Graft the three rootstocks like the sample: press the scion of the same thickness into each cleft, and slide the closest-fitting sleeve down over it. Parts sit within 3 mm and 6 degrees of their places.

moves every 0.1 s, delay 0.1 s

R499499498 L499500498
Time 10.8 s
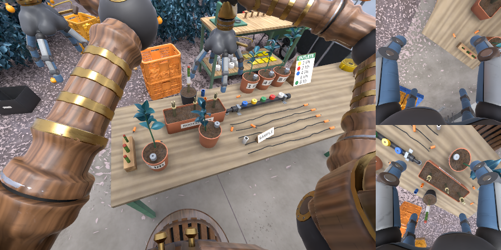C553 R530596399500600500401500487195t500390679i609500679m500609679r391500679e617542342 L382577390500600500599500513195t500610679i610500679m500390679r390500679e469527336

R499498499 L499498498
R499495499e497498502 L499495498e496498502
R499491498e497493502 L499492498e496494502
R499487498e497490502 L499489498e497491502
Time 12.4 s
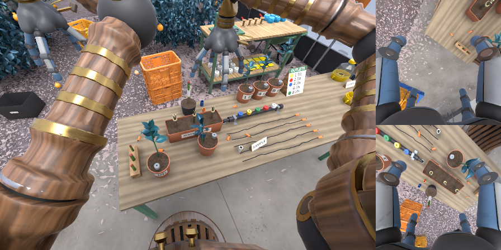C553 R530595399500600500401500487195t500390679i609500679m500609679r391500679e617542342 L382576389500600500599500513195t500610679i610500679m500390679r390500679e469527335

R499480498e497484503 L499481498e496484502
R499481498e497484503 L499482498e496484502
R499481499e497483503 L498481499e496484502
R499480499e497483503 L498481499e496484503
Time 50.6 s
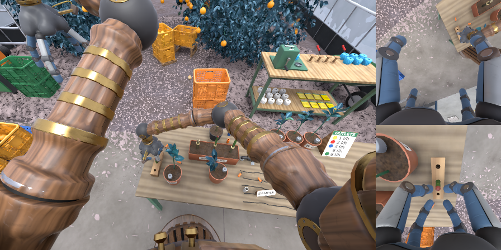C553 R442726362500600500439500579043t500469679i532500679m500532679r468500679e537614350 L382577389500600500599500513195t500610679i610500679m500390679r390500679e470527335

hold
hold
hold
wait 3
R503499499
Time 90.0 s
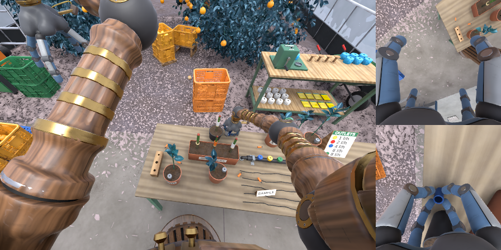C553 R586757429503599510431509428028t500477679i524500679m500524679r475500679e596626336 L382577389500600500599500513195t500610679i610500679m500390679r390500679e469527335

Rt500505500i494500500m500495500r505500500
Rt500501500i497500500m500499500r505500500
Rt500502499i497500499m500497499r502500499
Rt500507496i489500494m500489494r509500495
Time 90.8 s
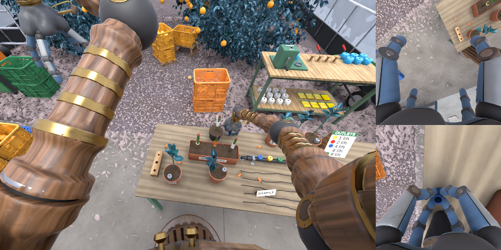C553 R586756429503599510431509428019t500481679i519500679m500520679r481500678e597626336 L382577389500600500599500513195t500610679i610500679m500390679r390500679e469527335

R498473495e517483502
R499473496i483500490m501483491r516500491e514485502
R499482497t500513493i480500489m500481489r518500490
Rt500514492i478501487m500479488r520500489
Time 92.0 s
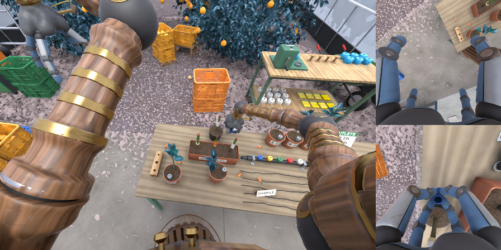C553 R581733419503599511431510428020t500481679i520500679m500521679r480500678e621609331 L382577389500600500599500513195t500610679i610500679m500390679r390500679e469527335

R484460470r507500497
R482461470498500500500t500505498i491500496m501492496
R481460473i492500496r506500497
R476460477r506500497e507479502
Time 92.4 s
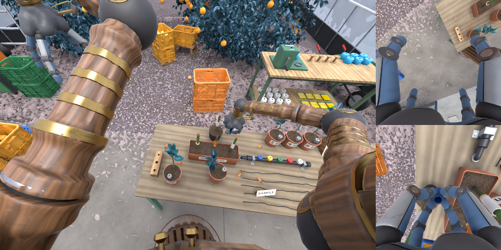C553 R575717408503599510431510428021t500480679i520499679m500521679r480500678e630601328 L382577389500600500599500513195t500610679i610500679m500390679r390500679e469527335

R472461482m500493497e500479508
R466462487498500500500
R462464491
R459469491
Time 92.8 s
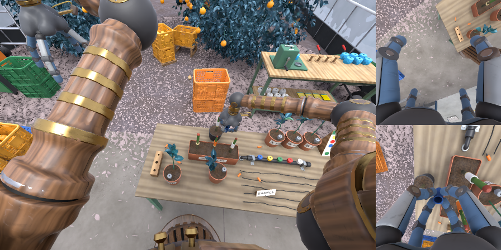C553 R562701401503600509431509428021t500481679i520500679m500521679r480500678e632591329 L382577389500600500599500513195t500610679i610500679m500390679r390500679e469527336

R456473488i493501497r505500498e482490519
R456477485499500500500
R455479483
R454481482499500500500
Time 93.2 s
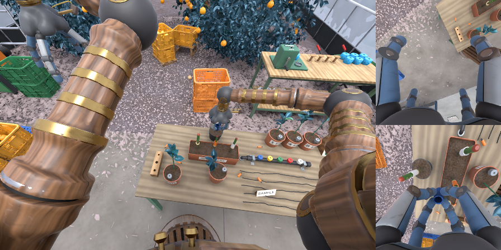C553 R541688394503600508431508428021t500481679i520500679m500521679r479500679e624586337 L382577389500600500599500513195t500610679i610500679m500390679r390500679e469527335

R455483482e473497520
R456484483499500500500e471498520
R459485484e472499518
R466490486e477500514
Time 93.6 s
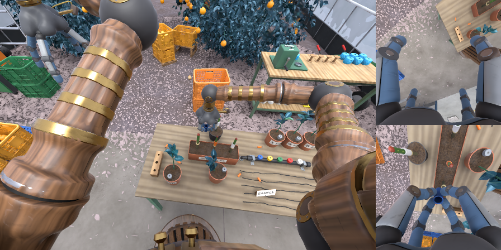C553 R522681387504600507431508428021t500481679i520500679m500521679r479500679e613585345 L382577389500600500599500513195t500610679i610500679m500390679r390500679e469527335

R475494490
R487497494499500500500
hold
R500499499
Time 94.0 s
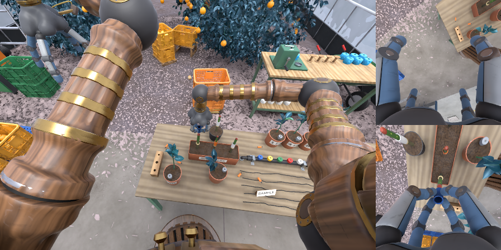C553 R515680385504600507431508428021t500481679i520500679m500521679r479500679e609585348 L382577389500600500599500513195t500610679i610500679m500390679r390500679e470527335

hold
Rt500504498i493499497m501492497
hold
hold
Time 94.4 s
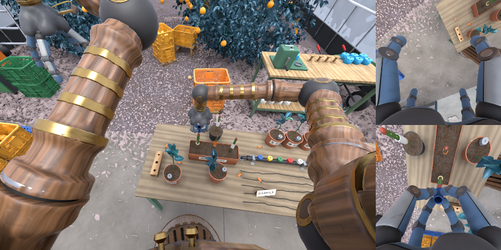C553 R515680385504600506431507428021t500481679i520500679m500521680r479500679e608585348 L382577389500600500599500513195t500610679i610500679m500390679r390500679e469527335

hold
hold
R500500498
hold
hold
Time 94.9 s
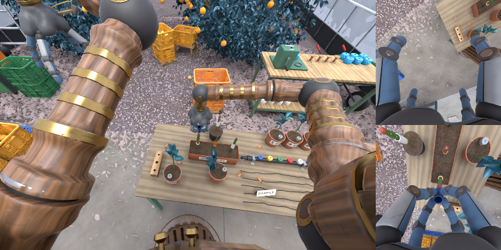C553 R515680385504600506431507428021t500480679i520499680m500521680r479500679e609585348 L382577389500600500599500513195t500610679i610500679m500390679r390500679e470527335

hold
R499508499499500501500
R500517500499500502500
R500518499499500502500
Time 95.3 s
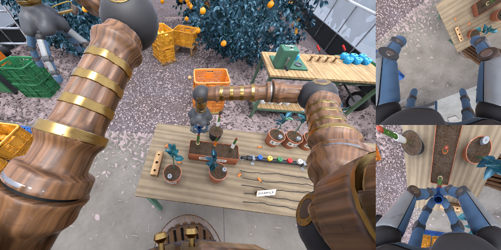C553 R515683385503600505431506428021t500480679i520499680m500521680r479500679e609586348 L382577389500600500599500513195t500610679i610500679m500390679r390500679e470527335

R499514498
R499511499
R499512498
R499517498
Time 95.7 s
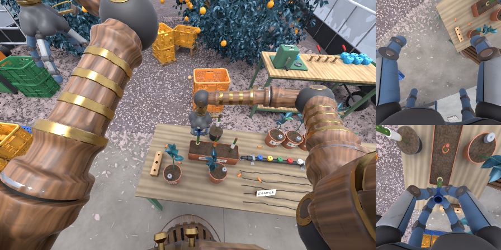C553 R515690385501600505431504428021t500480679i520499680m500521680r479500679e609591347 L382577389500600500599500513195t500610679i610500679m500390679r390500679e469527335

R499522498e493510501
R499526499
R499529499
R500530498
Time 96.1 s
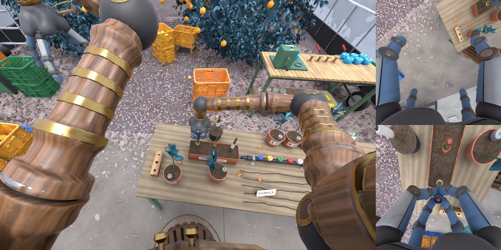C553 R515701385501600504431504428021t500480679i520499680m500521680r479500679e607595346 L382577389500600500599500513195t500610679i610500679m500390679r390500679e470527335

R500527498
R499522498i492501496m501492495r505499498
R499516499
R500512499
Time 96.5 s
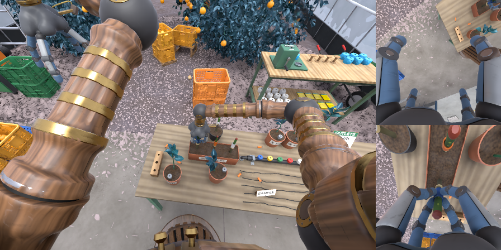C553 R515712385501600504431504428021t500480679i520499679m500521679r479499679e605603345 L382577389500600500599500513195t500610679i610500679m500390679r390500679e470527335

R499510498
hold
R500501499
hold
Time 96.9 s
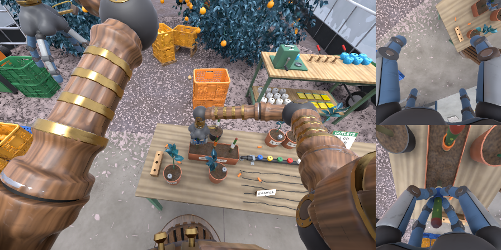C553 R515716385501600505431504428021t500480679i520500679m500521679r479499679e604606345 L382577389500600500599500513195t500610679i610500679m500390679r390500679e470527335

hold
Rt500502499i497500499m501496499r503500499
R500498499t500501500i499500500m500499500r501500500
R500489499t500499500i501500500m500501500r499500500e499492504
R499478499t500498499i501500499m500501499r498500499
R499465498t500498499i502500499m500502499r498500499
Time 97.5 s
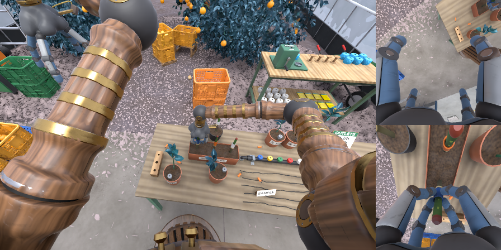C553 R516712385501600505431504428024t500479679i521500680m500522679r478499679e604604345 L382577389500600500599500513195t500610679i610500679m500390679r390500679e469527335

R499455498t500497500i503500500m500503500r497500500
R499451498t500492500i509500500m500508500r492500500e506474505
R500452498t500487500i513500500m500513500r487500500e503473506
R499460499t500485500i515500500m500515500r485501500
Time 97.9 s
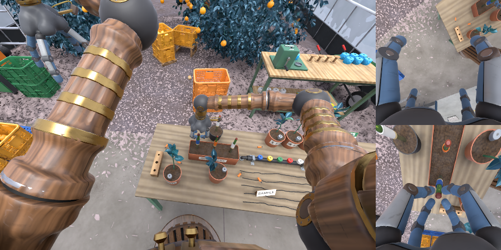C553 R515693385501600506431505428035t500473679i527499679m500527679r473499679e608594346 L382577389500600500599500513195t500610679i610500679m500390679r390500679e470527335

R499471500t500490500m500510500r490501500
R499485499
hold
hold
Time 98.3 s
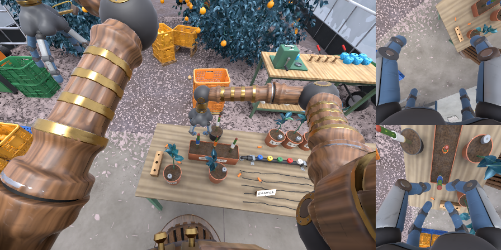C553 R516683385501600505431504428059t500460679i539499679m500539678r461500678e610587347 L382577389500600500599500513195t500610679i610500679m500390679r390500679e470527335

hold
hold
hold
hold
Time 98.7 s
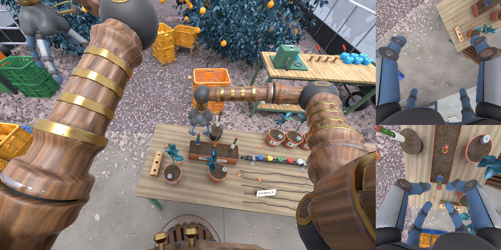C553 R515683385501600505431504428060t500460679i540499679m500539678r461500678e610587347 L382577389500600500599500513195t500610679i610500679m500390679r390500679e470527335

hold
hold
hold
hold
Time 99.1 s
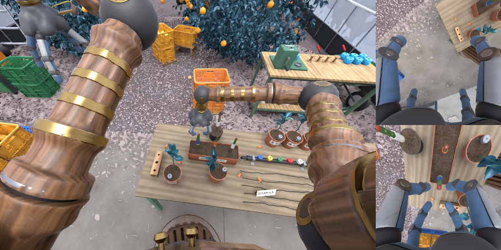C553 R515683385501600505431504428060t500460679i540499679m500539678r461500678e610587347 L382577389500600500599500513195t500610679i610500679m500390679r390500679e470527335

done
